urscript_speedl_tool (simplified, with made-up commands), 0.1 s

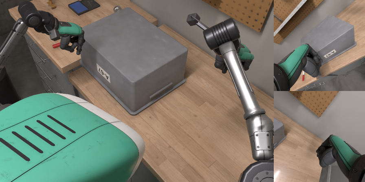R 257 585 578, -2 100 1, 79 1 61, 0, tips 22 45 81, 17 50 125, 6 44 75, -10 40 66, -22 39 60. L -212 657 744, 4 100 0, -78 3 -63, 0, tips 21 -44 80, 17 -48 125, 6 -44 74, -10 -40 66, -22 -39 59. Camera 1749, 0 76 65, 100 0 0

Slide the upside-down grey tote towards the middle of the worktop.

right: speedl(in_tool([-0.053, -0.061, 0.081, 0.15, 0.42, 0.45]), a=5)
right: rq_move(255)
right: set_thumb([0.000, 0.000, 0.000])
right: set_index([0.000, 0.000, 0.000])
right: set_middle([0.000, 0.000, 0.000])
right: set_ring([0.000, 0.000, 0.000])
right: set_little([0.000, 0.000, 0.000])
left: speedl(in_tool([-0.057, -0.210, 0.008, 0.53, 0.36, 0.07]), a=5)
left: rq_move(255)
left: set_thumb([0.000, 0.000, 0.000])
left: set_index([0.000, 0.000, 0.000])
left: set_middle([0.000, 0.000, 0.000])
left: set_ring([0.000, 0.000, 0.000])
left: set_little([0.000, 0.000, 0.000])
